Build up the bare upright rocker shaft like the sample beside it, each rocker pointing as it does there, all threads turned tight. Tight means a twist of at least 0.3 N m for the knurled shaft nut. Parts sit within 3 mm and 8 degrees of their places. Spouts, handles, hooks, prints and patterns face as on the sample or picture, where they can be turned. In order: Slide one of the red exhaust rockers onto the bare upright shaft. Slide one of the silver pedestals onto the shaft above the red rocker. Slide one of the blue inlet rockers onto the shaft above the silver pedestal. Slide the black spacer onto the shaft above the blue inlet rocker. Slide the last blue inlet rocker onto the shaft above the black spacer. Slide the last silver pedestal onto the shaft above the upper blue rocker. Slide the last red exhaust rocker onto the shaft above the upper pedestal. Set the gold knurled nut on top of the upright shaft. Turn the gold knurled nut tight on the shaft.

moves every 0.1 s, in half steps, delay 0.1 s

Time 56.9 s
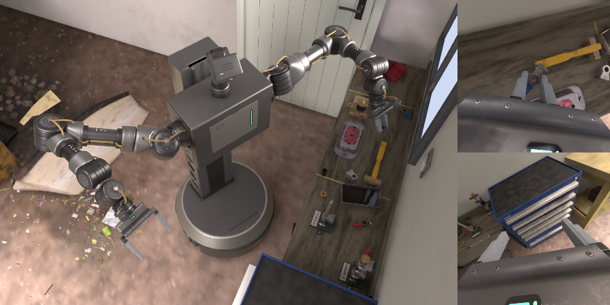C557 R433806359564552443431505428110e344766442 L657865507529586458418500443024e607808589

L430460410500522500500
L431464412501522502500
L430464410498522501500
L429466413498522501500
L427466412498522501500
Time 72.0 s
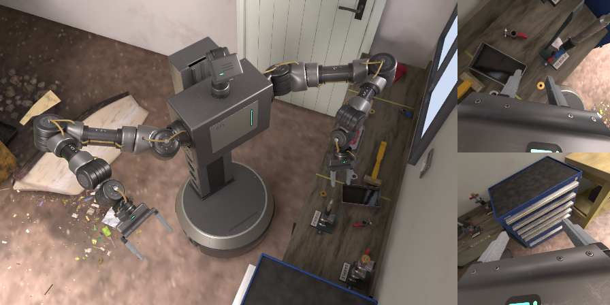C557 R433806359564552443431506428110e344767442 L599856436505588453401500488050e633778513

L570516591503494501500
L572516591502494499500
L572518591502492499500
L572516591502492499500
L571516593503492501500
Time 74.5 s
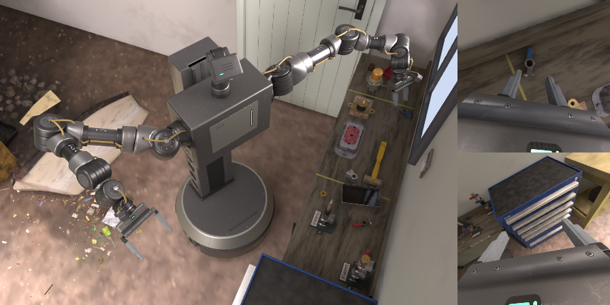C557 R433806359564552443431505428110e344767442 L691874553522591464415499447050e614801582

L509504505502498499500
L503500501
hold
hold
L504508494
L508518488500502500500
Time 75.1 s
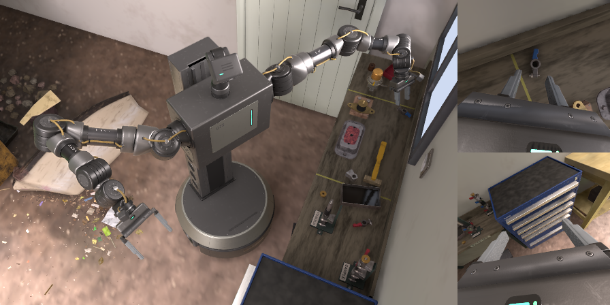C557 R433806359564552443431506428110e344767442 L693875554522591465416500446050e616800579

L514530481
L516536478499502498500
L515536478
L512530482
L509524485
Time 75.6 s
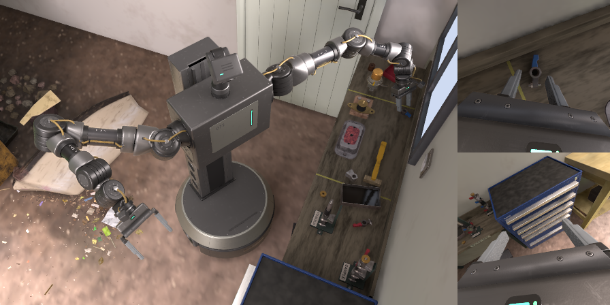C557 R433806359564553443431506428110e344767442 L696882550522591464415500447050e620800574

L506516489
L502510495500500500500
hold
L500500500
L500498500500500500469
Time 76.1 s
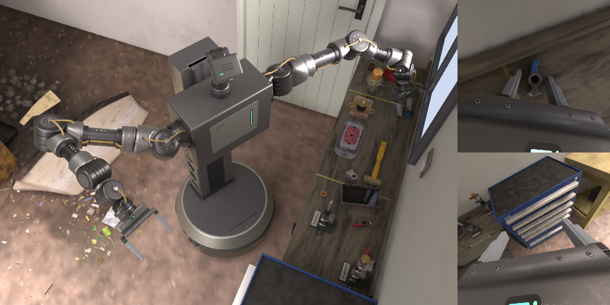C557 R433806359564553443431506428110e344767442 L697886547522591464415500447050e621800572

hold
hold
hold
hold
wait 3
L495486509
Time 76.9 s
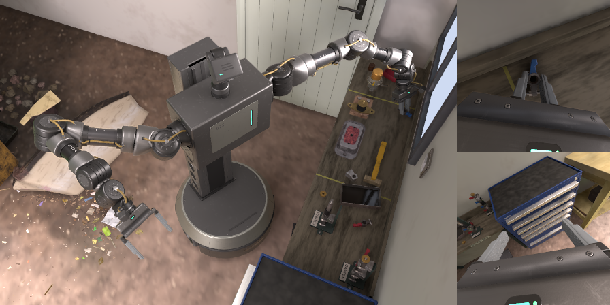C557 R433806359564552443431506428110e344767442 L697886547522591464415500447024e621800572

L488472512500498500500
L474458500500492500500
L459454481500484500500
L446458451500476500500
L441468425500472500500
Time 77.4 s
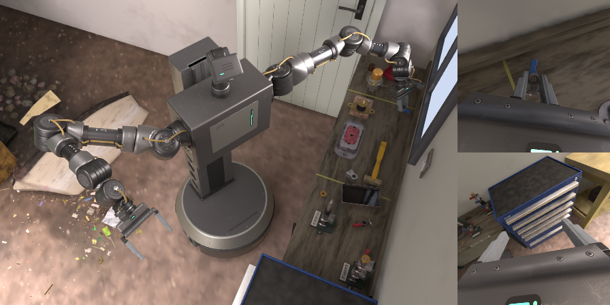C557 R433806359563553443431505428110e344767442 L692879547524591466419500442024e615801580

L439476409500470500500
L439480405498470501500e491512508
L437482405498472501500e506506493
L437482405498472501500e519496479
L438482407498470501500
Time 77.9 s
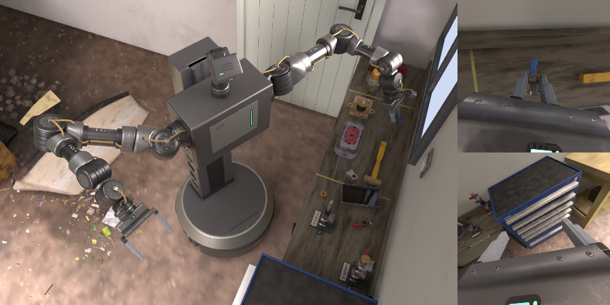C557 R433806359563553443431505428110e344766442 L677872526533591474437500423024e610804586

L439482409498470501500
L438480407500470500500
L438480407501470502500
L438480407501470502500
L436478408498468501500e557454379
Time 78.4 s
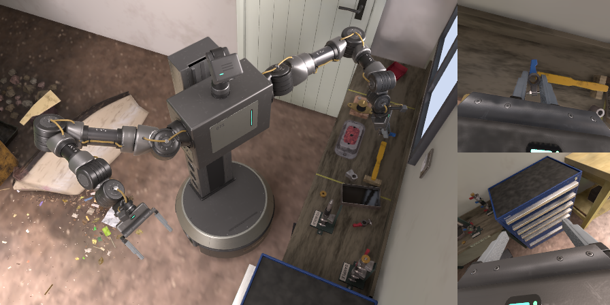C557 R433806359563552443431505428110e344767442 L661868502539591483459500409024e621797572

L436476408498468501500e550436360
L437474410500468500500e540418345
L437474410501468502500e521404334
L435472411500466500500e500396325
L436470412500466500500e476392329
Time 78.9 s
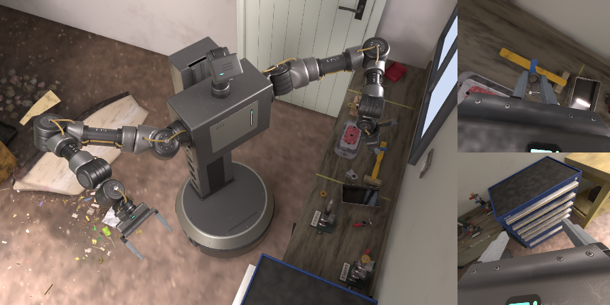C557 R433806359563553443431505428110e344766442 L644862478542591494486500401024e633780535

L436468412500466500500e457400336
L438466413498466501500e445422354
L436464412498466501500e435438367
L436464414500466500500e430446380
L436462412500466500500e425456389
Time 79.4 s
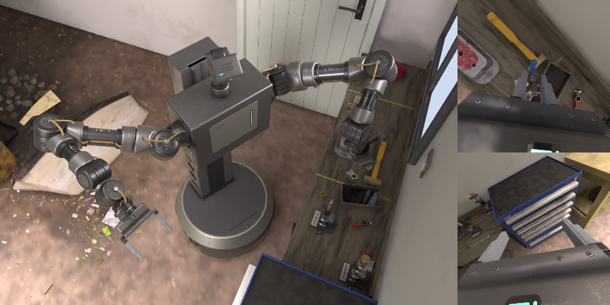C557 R433806359563553443431505428110e344767442 L628854455542591507516500401024e622757494

L438460413500466500500e417456399
L439458415500464500500e415466410
L438454413498464501500e409470415
L441456414498464501500e407478423
L445454413500462500500e403488422
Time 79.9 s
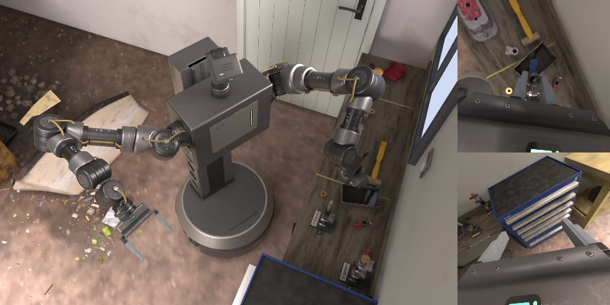C557 R433806359563553443431506428110e344767442 L612844433537591520547500412024e600747468

L445454413500462500500e395496424
L450456415500464500500e392506427
L455458421499466498500e390516432
L467470440499474498500e414524448
L481480462498484501500e450524465
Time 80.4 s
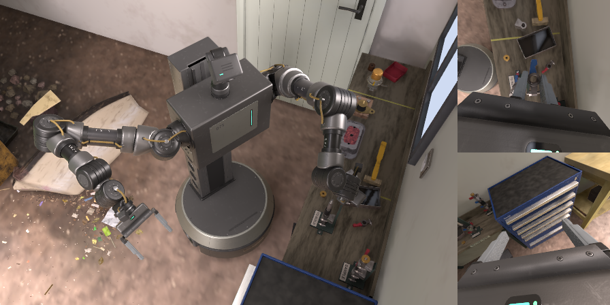C557 R433806359563553443431505428110e344767442 L598832410529590531573500432024e573747448

L492490482498492501500e479518481
L498496494e493510490
L499498498
L500498500500500500500
hold
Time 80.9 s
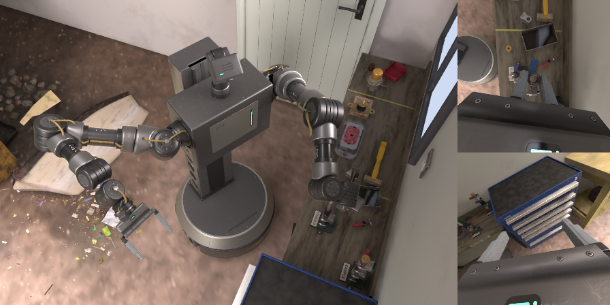C557 R433806359563553443431505428110e344767442 L595830405526591533578500438024e566751443

hold
hold
L488500507
L473502514e498480512
L463504520500498500500e498474516
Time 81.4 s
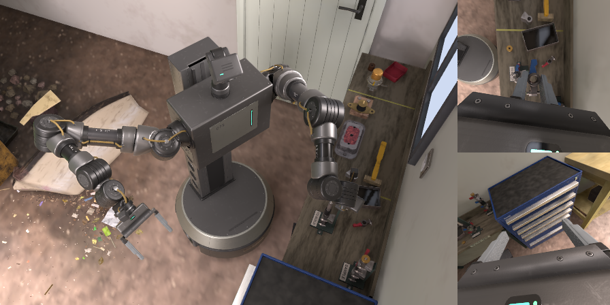C557 R433806359564553443431506428110e344767442 L595830405526591533578500438024e566751443

L458506525e501472517
L460510524e502476514
L467518519e503488507
L481524511
L493526503
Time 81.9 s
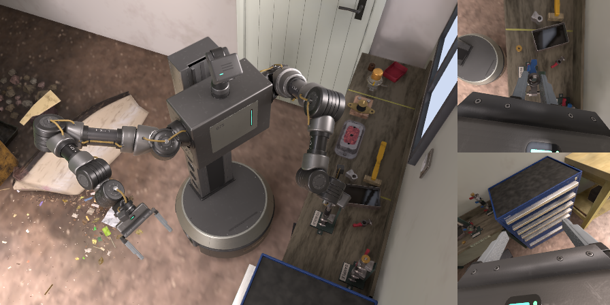C557 R433806359564552443431506428110e344767442 L584833411526591533579500438024e567745447

L500528500
L503528501
L501526502
L500528500
L498542501
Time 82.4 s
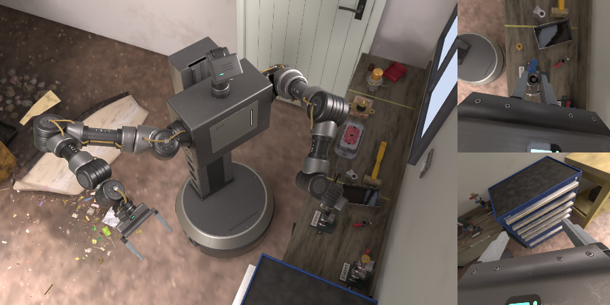C557 R433806359564553443431506428110e344767442 L584840411526591533579500439024e569749446

L500556500
L500558500
L500550500
L500534500
L500520500500500500512
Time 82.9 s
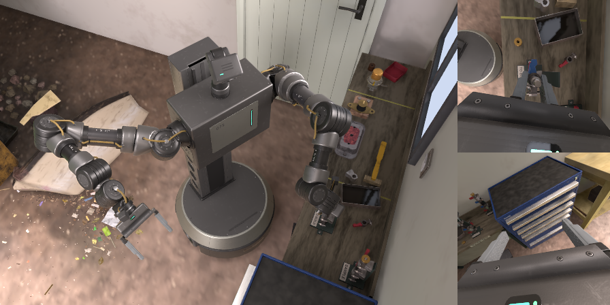C557 R433806359564553443431506428110e344767442 L584854411526591533579500439024e573757442

L500508500
hold
hold
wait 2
L496486495
L491468489
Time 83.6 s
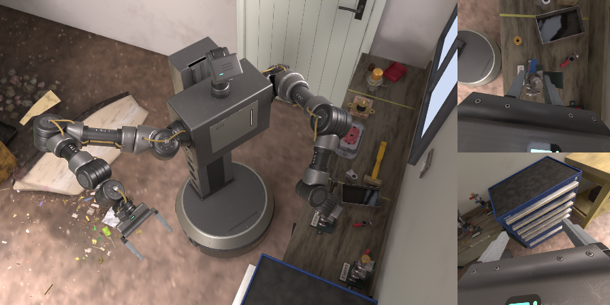C557 R433806359564552443431506428110e344767442 L584855411526591533579500439036e573759441

L486446482498506501500
L485432480495514504500
L492428491494522507500
L502434504492530508506
L512448517492536508500
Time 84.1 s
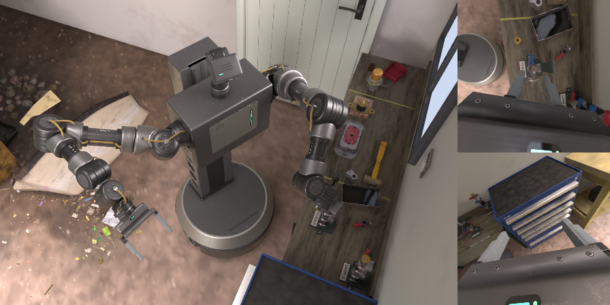C557 R433806359564552443431506428110e344767442 L581842407526592529573500432036e569750445

L518462527493536509500
L523476533495536509500
L527486536495538509500
L528498540497538508500e562484556
L532502543497536508500e569494557
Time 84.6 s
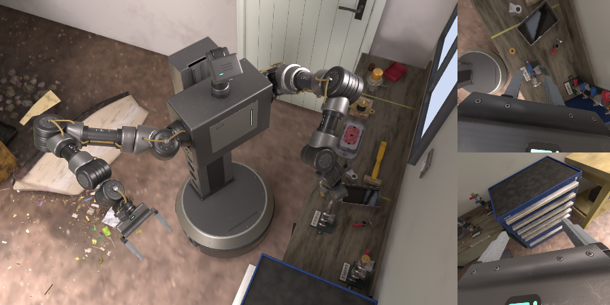C557 R433806359564552443431506428110e344767442 L587833415526596513543500410042e580738459

L533510545497538508500
L534514544498538510500e569506557
L533520545500538509500e572520556
L534522544500538509500
L534528544501538508500e563526555
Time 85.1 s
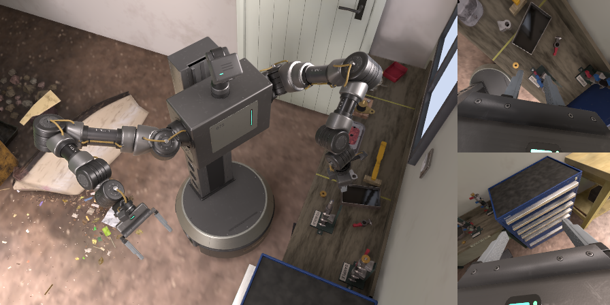C557 R433806359564552443431506428110e344767442 L595836427521598502510500401042e598738475

L534528544501538506500e565536554
L533532545501538506500e562540556
L534536544501538508500e555538557
L534538542501538508500e554548555
L534540542503536507500e552552554
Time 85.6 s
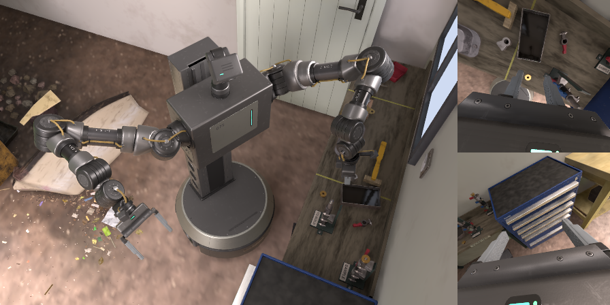C557 R433806359564552443431506428110e344767442 L604844438514599496476500403042e614747490

L534544542503538507500
L534546542503538507500
L533548540503538507500e536552548
L533550540505538507500e534558544
L533554540504538505500
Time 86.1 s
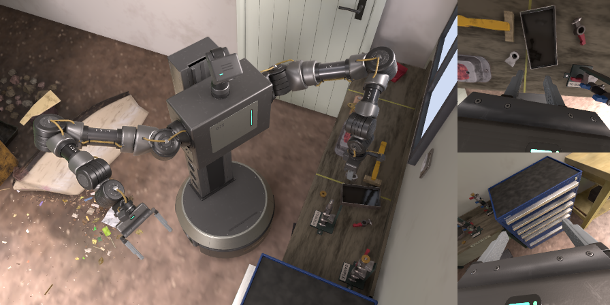C557 R433806359564552443431506428110e344767442 L612856449506600496444500417042e626760503

L533556540504538505500e524554535
L532558538506538504500e523556532
L531562537506536504500
L524552525503526503500
L515538515503516503500e508530508
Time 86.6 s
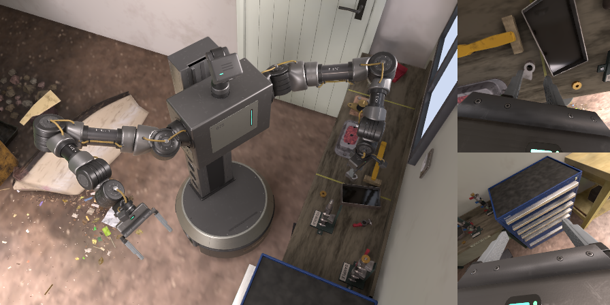C557 R433806359564552443431506428110e344767442 L621872459501600499420500439042e632775512

L507520506501508502500e505524507
L502508504500504500500e502516506
L501502502e502508506
Le502506499
hold
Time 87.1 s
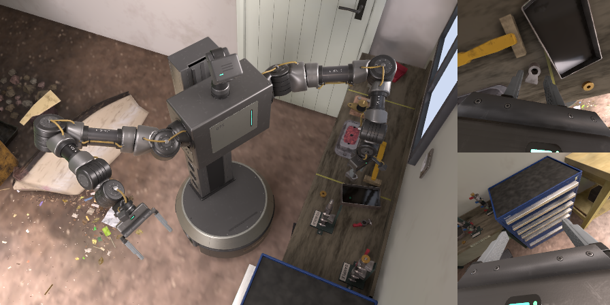C557 R433806359564553443431506428110e344767442 L622875460500600500417500444042e633780514

hold
hold
hold
L497512499500502500500
L497528499500504500500
L499542498500504500500
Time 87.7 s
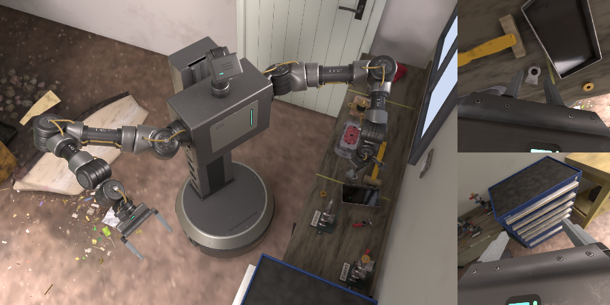C557 R433806359564552443431506428110e344766442 L622876460500600500417500444042e634781513

L500546500
L500540500
L500526500
L500514500
hold
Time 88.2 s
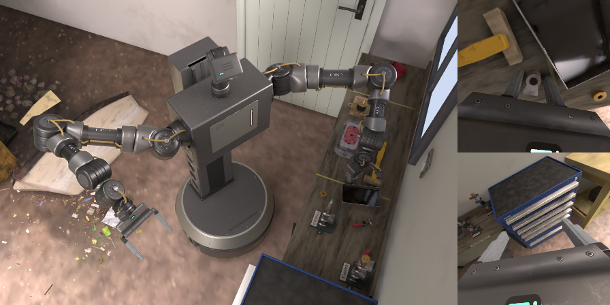C557 R433806359564553443431506428110e344766442 L622886460500600500416500446042e634787511

hold
L500498500500500500481
hold
hold
hold
hold
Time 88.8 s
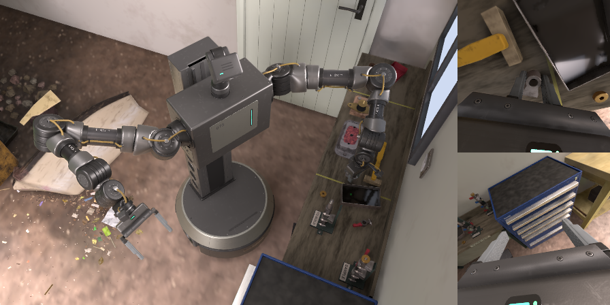C557 R433806359564552443431506428110e344766442 L622887460500600500416500446029e634787511

hold
L500500500500500500494
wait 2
L500484500
L500468500500502500500
L499458498500514500500
L497458499500526500500
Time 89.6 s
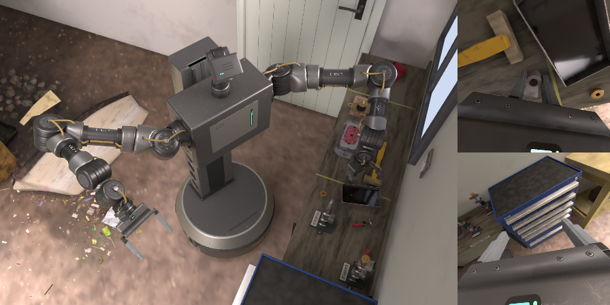C557 R433806359564553443431505428110e344766442 L622883460500600500415500447029e634785512

L496458495500534500500
L494462492500538500500
L493464488500540500500
L491464484500540500500
L488466483500540500500
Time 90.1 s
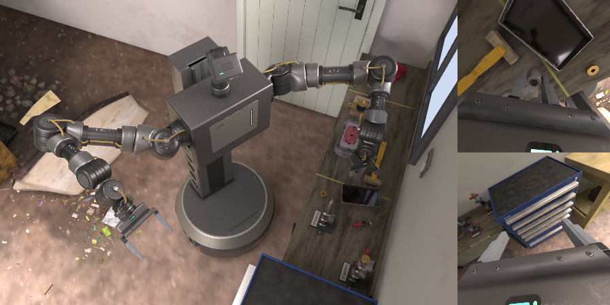C557 R433806359564552443431506428110e344766442 L621874458500600500404500473029e633779512

L487466480500540500500
L484466479500540500500
L483466477500540500500
L483468477503540501500
L483470475503540501500
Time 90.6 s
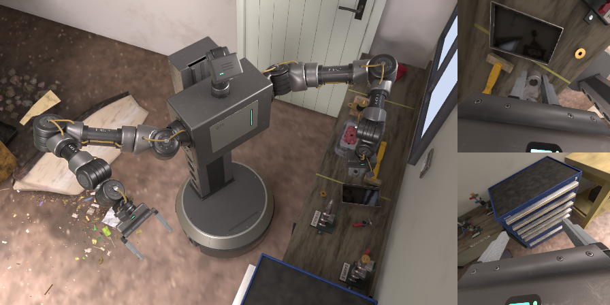C557 R433806359564552443431506428110e344766442 L617864452500600500401500513029e631774508

L482470473500538500500
L481470471500538500500
L481468471500540500500e484472474
L481468471500540500500e483470475
L481468471500540500500e483472475
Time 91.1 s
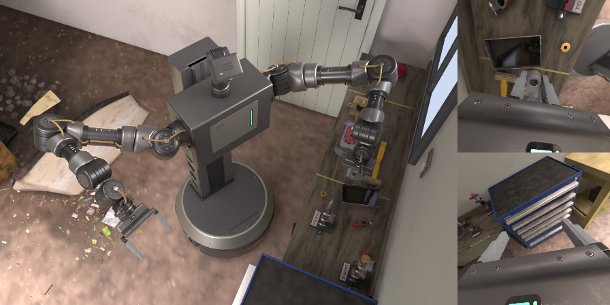C557 R433806359564552443431505428110e344766442 L613857446500600500410500544029e628768501

L481470471500538500500e484476474
L481472471500538500500e484478474
L481472471500538500500e483478475
L479470472500540500500e481476476
L479470472500540500500
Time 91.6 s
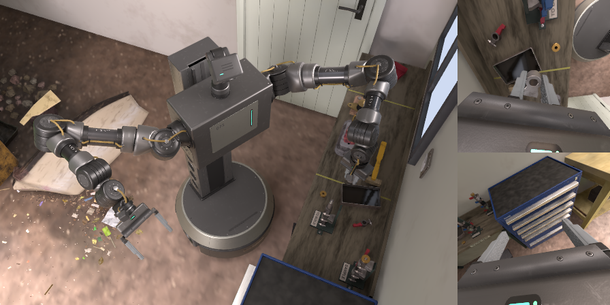C557 R433806359564553443431505428110e344767442 L607849437500600500434500575029e624761494

L479470472500538500500
L481472471500538500500
L481472471500540500500
L479472472500540500500
L479472472500538500500
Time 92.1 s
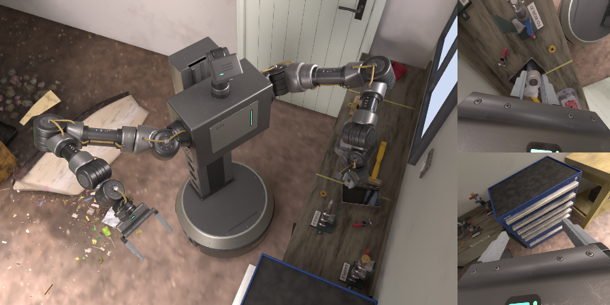C557 R433806359563553443431505428110e344767442 L602842430500600500465500594029e619756487

L479474472500538500500
L479474472500538500500
L478476470500540500500
L476478469500540500500
L475478467500540500500
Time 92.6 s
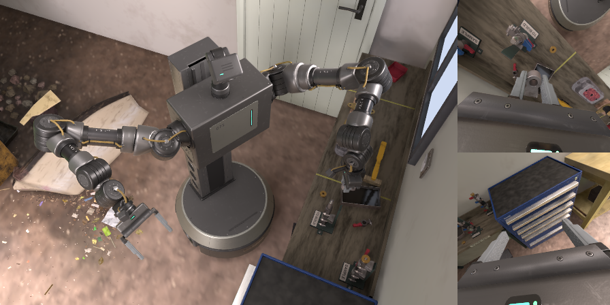C557 R433806359563553443431505428110e344767442 L596835422500600500500500600029e612751481

L474480465500538500500
L474482465498538501500
L474488470498534501500e470484476
L478490475500526500500
L487494484500516500500
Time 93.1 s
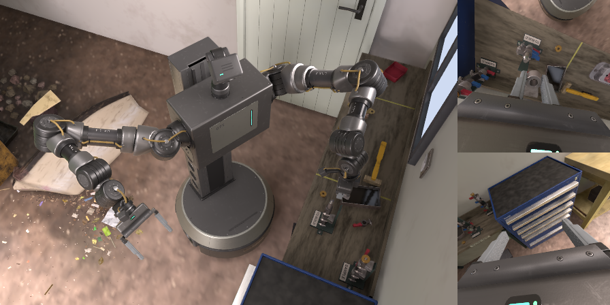C557 R433806359564553443431506428110e344767442 L589831414500600500533500594029e605747474

L494496492
L499500498500502500500
hold
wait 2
L500498500
hold
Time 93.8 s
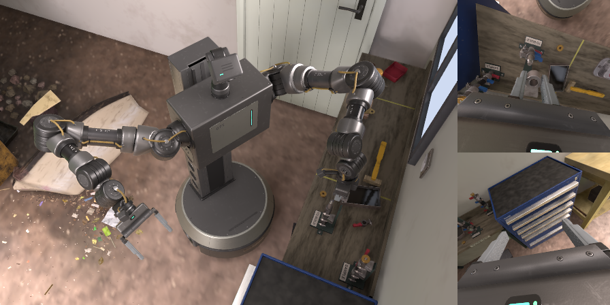C557 R433806359564552443431506428110e344767442 L588830412500600500538500593029e602746471

hold
L488502497499502498500
L475508493
L473518492
L481528495500502500500
L490530498
L497528499
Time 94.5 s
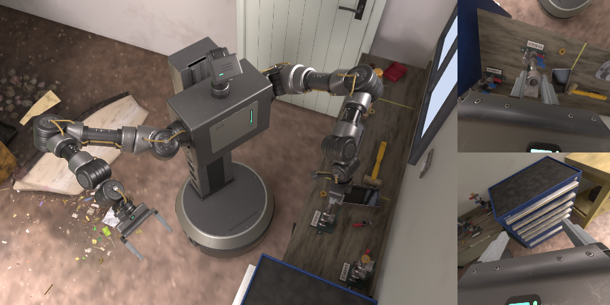C557 R433806359564552443431506428110e344767442 L584833411501600500539500592029e601748468

L500524500
L499524503
L500528500
L500536500
L500544500
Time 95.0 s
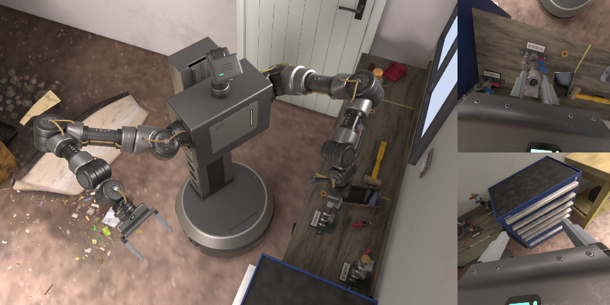C557 R433806359564552443431506428110e344767442 L583840410501600500539500592029e603752466

L500542500
L498532501
L498520501500500500512
L498510501
hold
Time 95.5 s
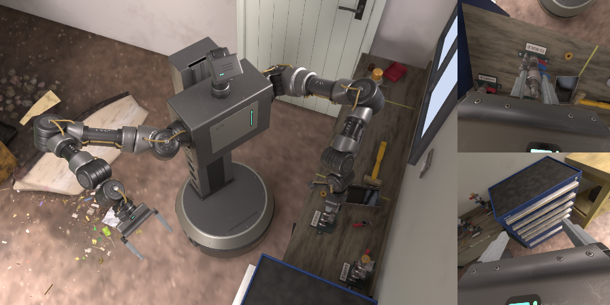C557 R433806359564553443431506428110e344767442 L583851410501600500539500592029e604758464

hold
hold
hold
L502482499
L500466500500498500500
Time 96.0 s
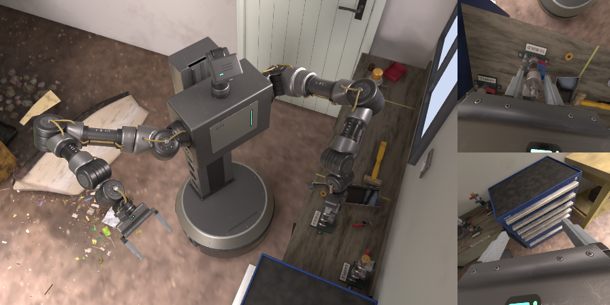C557 R433806359564552443431506428110e344767442 L583851410501600500539500592041e605758464

L500458500500492500500
L501460502501484502500
L504468500500474504500
L509478500500466504500
L513484499502462504500
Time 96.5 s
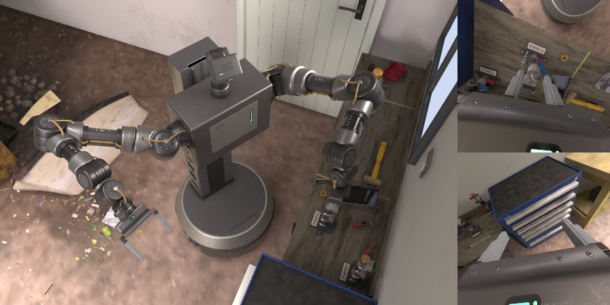C557 R433806359564552443431506428110e344767442 L584841410499600500526501597041e604754467

L513486499502462504500
L514488498502462504500
L517490499500462504509
L517492499499460503500
L519494498499462503500
